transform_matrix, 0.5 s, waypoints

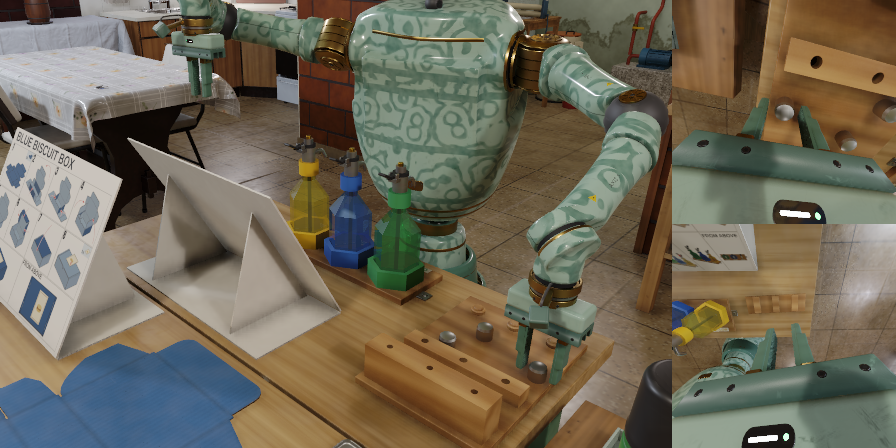R 392 -407 308, 2 -1 -100, 0 -100 1, 22. L 587 415 33, 1 0 -100, -21 -98 0, 42. Base. Camera 1355 536 590, -77 -48 -42, -53 85 1
right matrix: 1.000 -0.001 0.016 0.392 0.000 -1.000 -0.007 -0.407 0.016 0.007 -1.000 0.308; gripper: 0.022
left matrix: 0.978 -0.207 0.007 0.587 -0.207 -0.978 -0.005 0.415 0.008 0.003 -1.000 0.033; gripper: 0.042
base: 0.000 0.000 0.000

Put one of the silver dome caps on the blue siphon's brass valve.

right matrix: 1.000 -0.012 0.011 0.392 -0.012 -1.000 -0.003 -0.407 0.011 0.003 -1.000 0.308
left matrix: 0.979 -0.205 0.007 0.587 -0.205 -0.979 0.000 0.415 0.007 -0.001 -1.000 0.033; gripper: 0.000
base: 0.000 0.000 0.001
